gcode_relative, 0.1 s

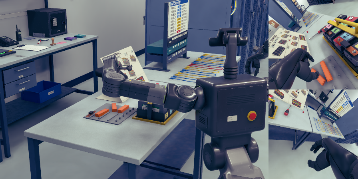R 369 -369 205, 1 0 -100, 99 17 1, 32, tips 15 24 124, 24 71 126, 6 70 125, -10 40 66, -22 39 60. L 524 373 119, 1 -1 -100, -73 68 -1, 24, tips 15 -20 125, 15 -74 125, 6 -44 74, -10 -41 66, -21 -39 59. Base. Camera -1399 940 792, 90 -30 -31, -31 -95 0

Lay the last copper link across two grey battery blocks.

T1 G91 G1 X0.0 Y0.0 Z0.0 A0.0 B0.0 C0.0 S31.9
T2 G91 G1 X-0.4 Y23.7 Z-6.6 A-0.4 B0.0 C0.8 S23.5
